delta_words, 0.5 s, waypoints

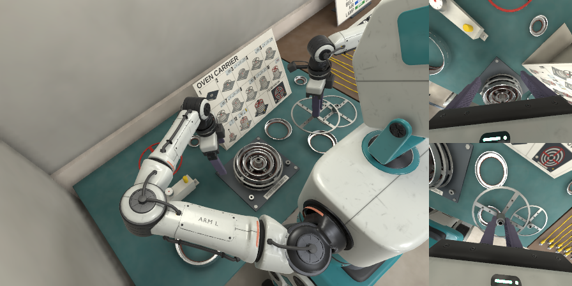R 316 765 632, 18 98 -8, 45 -1 89, 24. L -41 776 461, 20 98 1, -4 0 100, 116. Base. Camera 895, -7 83 55, 100 8 0

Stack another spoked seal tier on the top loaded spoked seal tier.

R left 98 up 21 near 76 tipaway 0 close 24 L left 83 down 21 away 75 ccw 5 B500500500
